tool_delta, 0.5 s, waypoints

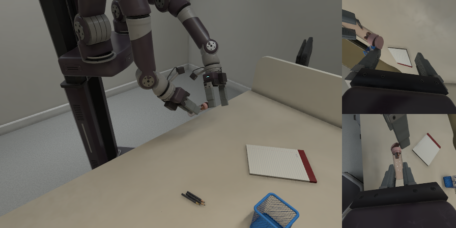R 70 449 682, 71 69 16, 56 -41 -72, 23. L 176 462 742, 14 81 -57, 64 37 68, 94. Camera 604, -2 56 83, 100 3 0

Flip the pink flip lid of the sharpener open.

R500501500500500500477 L528518493500500500500
